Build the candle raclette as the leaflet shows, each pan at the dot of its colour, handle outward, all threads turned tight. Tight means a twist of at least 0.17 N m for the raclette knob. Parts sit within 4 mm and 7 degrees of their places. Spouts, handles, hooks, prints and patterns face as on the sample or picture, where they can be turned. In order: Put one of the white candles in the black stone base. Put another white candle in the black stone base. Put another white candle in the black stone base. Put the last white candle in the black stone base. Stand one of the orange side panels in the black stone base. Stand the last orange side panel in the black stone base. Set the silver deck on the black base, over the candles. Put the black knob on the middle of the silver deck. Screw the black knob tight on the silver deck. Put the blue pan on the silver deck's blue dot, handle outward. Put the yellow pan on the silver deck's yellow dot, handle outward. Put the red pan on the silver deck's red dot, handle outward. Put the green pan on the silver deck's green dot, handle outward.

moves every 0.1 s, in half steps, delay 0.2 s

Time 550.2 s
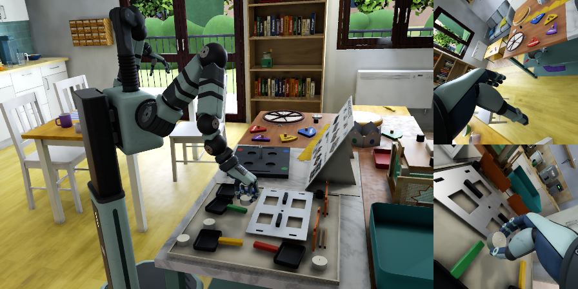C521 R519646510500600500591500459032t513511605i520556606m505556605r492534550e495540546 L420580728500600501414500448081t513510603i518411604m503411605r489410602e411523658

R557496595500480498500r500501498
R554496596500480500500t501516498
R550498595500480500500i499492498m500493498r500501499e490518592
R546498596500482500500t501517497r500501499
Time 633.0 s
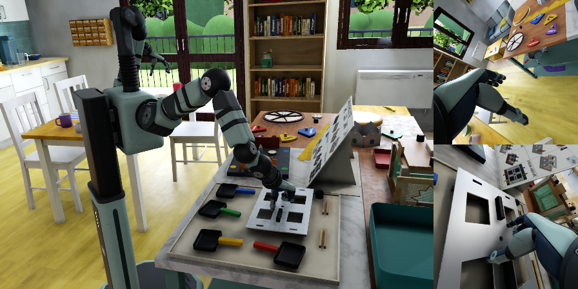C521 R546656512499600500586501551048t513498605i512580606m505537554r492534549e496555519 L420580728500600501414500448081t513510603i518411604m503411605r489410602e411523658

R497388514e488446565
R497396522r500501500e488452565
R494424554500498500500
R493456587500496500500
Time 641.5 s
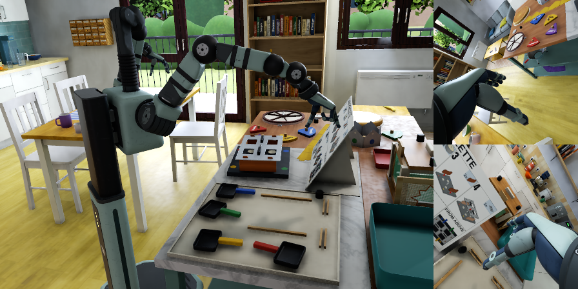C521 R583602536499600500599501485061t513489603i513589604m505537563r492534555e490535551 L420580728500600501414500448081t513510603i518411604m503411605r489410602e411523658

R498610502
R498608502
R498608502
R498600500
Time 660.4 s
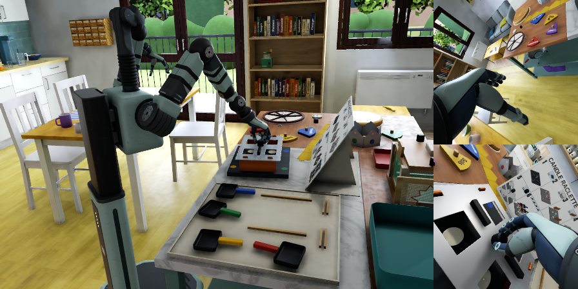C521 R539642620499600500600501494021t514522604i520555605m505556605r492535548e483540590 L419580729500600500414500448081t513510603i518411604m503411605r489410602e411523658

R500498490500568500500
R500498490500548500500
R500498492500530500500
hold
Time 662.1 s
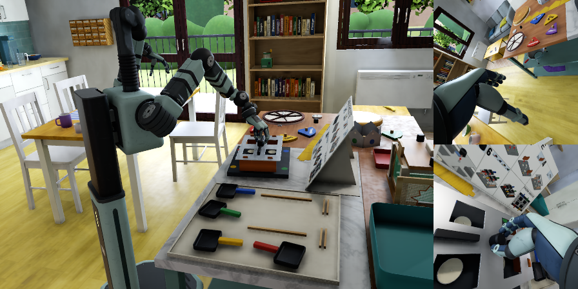C521 R540642619500600500570499429028t514516605i520556605m505557605r492536547e483548601 L420580728500600500414500448081t513510603i518411604m503411605r489410602e411523658

R498498498502402500500t499501500i500502500r500499505
R498500502500400500500r500499504
R500500502500398500500r500499504
R500500500502398500500
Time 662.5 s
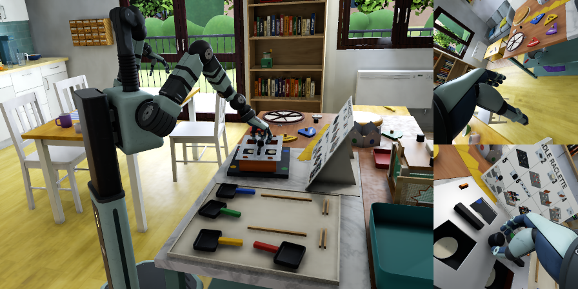C521 R540642619499600500599501484036t512514604i520562605m505563605r492535551e482540591 L420580728500600500414500448081t513510603i518411604m503411605r489410602e411523658

R500498500502398500500
R498498500500398500500
R498498500500396498500
R496500499502396500500
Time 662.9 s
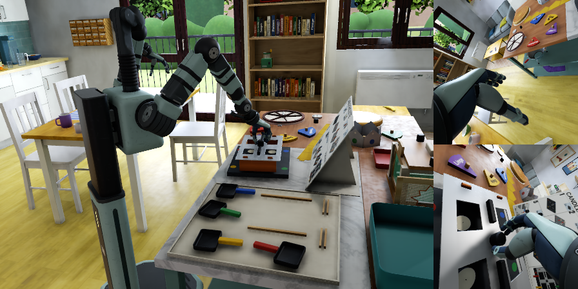C521 R540642620499600500582501557035t512515604i520563605m505563605r492534555e490537573 L420580728500600500414500448081t513510603i518411604m503411605r489410602e411523658

R496498499502396500500
R496498499500398498500
R496500499500400498500
R496500499500404500500
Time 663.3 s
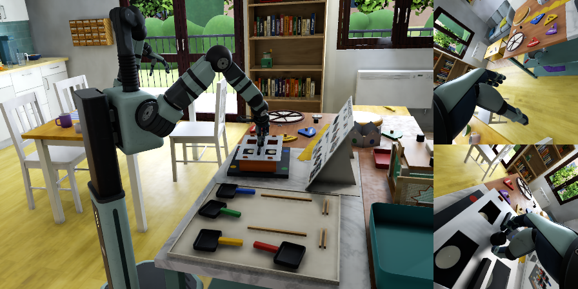C521 R539642620498600500528501596035t512515604i520563605m505563605r492534555e500544562 L420580728500600500414500448081t513510603i518411604m503411605r489410602e411523658

R495498497500418500500
R495498497500436500500
R494498499500456500500
R497500497500472500500
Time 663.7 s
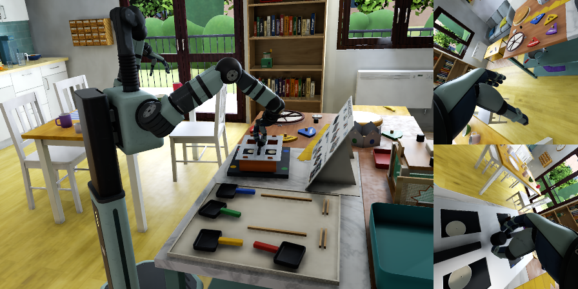C521 R539642620499600500456500590035t512515604i520563605m505563605r492534555e507555565 L420580728500600500414500448081t513510603i518411604m503411605r489410602e411523658

R496498499500486500500
hold
R498498500
hold
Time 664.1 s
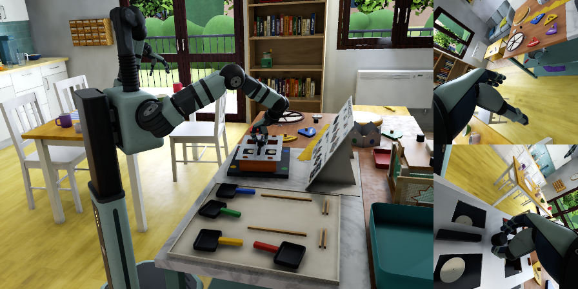C521 R539642620499600500431500572035t512515604i520563605m505563605r492534555e509560567 L420580728500600500414500448081t513510603i518411604m503411605r489410602e411523658

Rt500501500i500499500m500499500
R498500498t500505500i500496500m500496500
R498502500
Ri500496500m500496500
Rt500504500i500496500m500496500
Ri500496500m500496500
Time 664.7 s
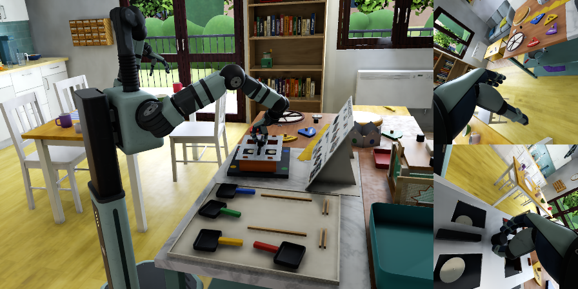C521 R539642620499600500431500572029t512518604i520560605m505560605r492534555e510561567 L420580728500600500414500448081t513510603i518411604m503411605r489410602e411523658

Rt500499500i500496500m500495500
Rt500498500i500498500m500501500
R498498498500502500500t501507499m500497499
R498500498500520500500t501515497i499495499m500494498r500500498
R498500498500540500500t502519495i499492498m500491497
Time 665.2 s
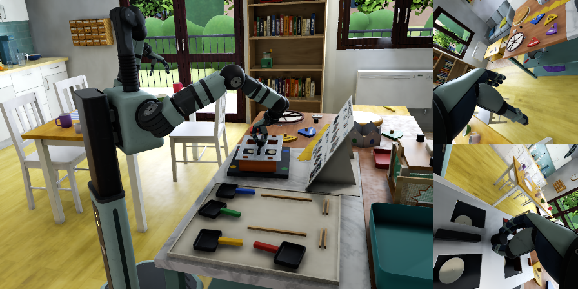C521 R539642620499600500431500572024t512519604i520556605m505557606r492534555e510561568 L420580728500600500414500448081t513510603i518411604m503411605r489410602e411523658

R498498500500566500500i499492497r500500497
R498498502500588500500t502518495i498490497m499490496
R498498502500598500500r500500498e466446476
R498498502500600500500r500500498
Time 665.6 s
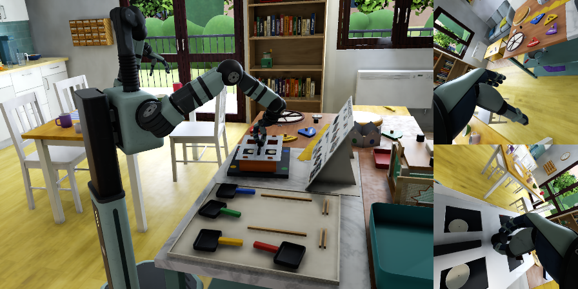C521 R539642620499600500448500585021t513522604i520555605m506556605r492534554e507554565 L420580728500600500414500448081t513510603i518411604m503411605r489410602e411523658

R500498500500602500500
R500500500500602500500m500491497r500500498
R500500500500602500500
R502498500500602500500r500500498
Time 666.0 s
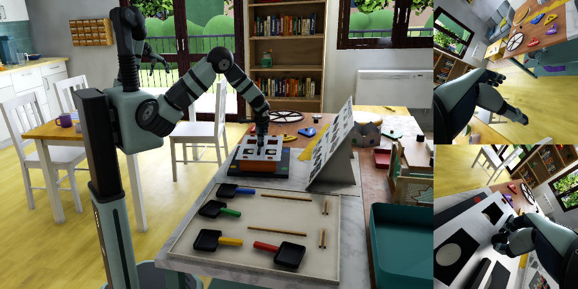C521 R539642620498600500529501596021t512522604i519555605m505556605r492534551e499543562 L420580728500600500414500448081t513510603i518411604m503411605r489410602e411523658

R502500500498602500500
R502500498498602500500
R502500498500602500500r500501499
R502500498500604498500
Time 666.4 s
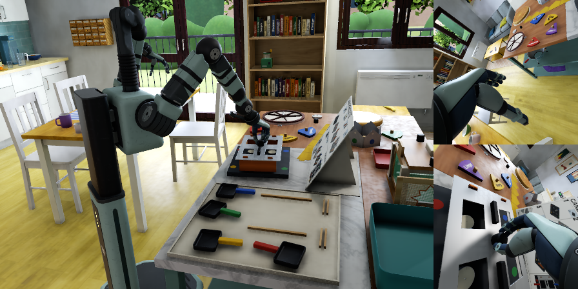C521 R539642620499600499587502549021t512522604i519555605m505555605r492534549e489537576 L420580728500600501414500448081t513510603i518411604m503411605r489410602e411523658

R503498497500602498500
R501498496500596500500
R501498496500584500500i499492498r499501499
R501498496500568500500
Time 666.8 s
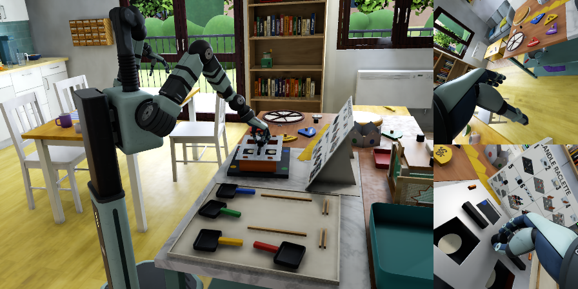C521 R539642620499600499597500475021t512521604i519554605m505555605r492535548e482542594 L420580728500600500414500448081t513510603i518411604m503411605r489410602e411523658

R501498496502546500500
R501498496502528500500
R501498496500514500500
hold
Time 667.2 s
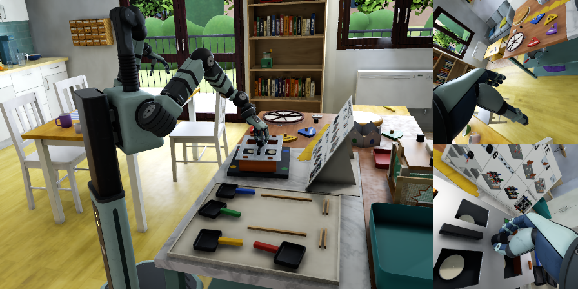C521 R540642620499600499574500433021t512522604i520554605m505556605r491536547e483549602 L420580728500600500414500448081t513510603i518411604m503411605r489410602e411523658

hold
R500498492t501514496i499494498m500493497
R501496488t500505499i500498499m500498499
Rt499500500i500501500m500501500
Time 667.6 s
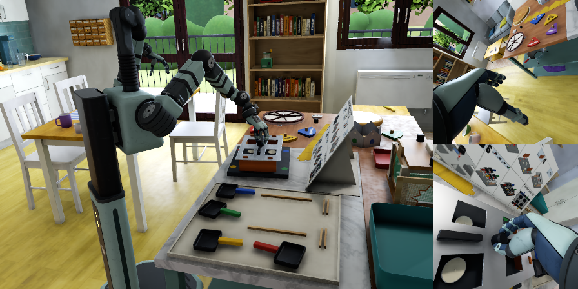C521 R540642620499600499568500426021t512521604i520554605m505556605r491536547e483551603 L420580728500600500414500448081t513510603i518411604m503411605r489410602e411523658

Rt500501500
Rt500501499i500502500m500502500
R500498492500496500500t500501499i500502500m500502500
R499500494500480500500t499500499i500504500m500504500
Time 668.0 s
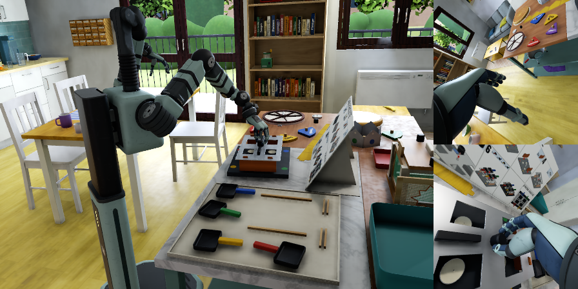C521 R540642619499600500568500426025t512518605i520555605m505556605r491536547e483550602 L420580729500600500414500448081t513510603i518411604m503411605r489410602e411523658

R501500496500460500500t499497499i500507500m500506500r500499502
R501498496500434500500t499498500r501498505
R500498498500412500500r501498505
R498500500502402500500r500499505
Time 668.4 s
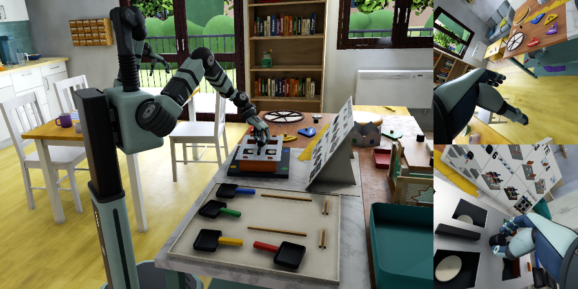C521 R540642619500600499578500438032t513515604i520559605m505560605r491536547e483547600 L420580728500600500414500448081t513510603i518411604m503411605r489410602e411523658

R498500500502398500500t500501500r500500504
R498498500502398500500t500502500
R498498502502398500500
R498500502500398500500r500500501
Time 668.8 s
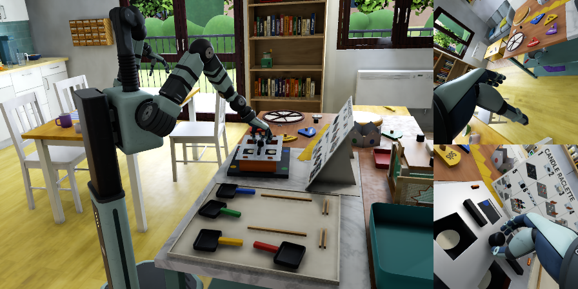C521 R540642619499600499600501504037t512514604i520563605m505563605r492534554e484539587 L420580728500600500414500448081t513510603i518411604m503411605r489410602e411523658

R498500500500398498500
R498498500500398498500
R498498500502396500500
R496498501500396500500
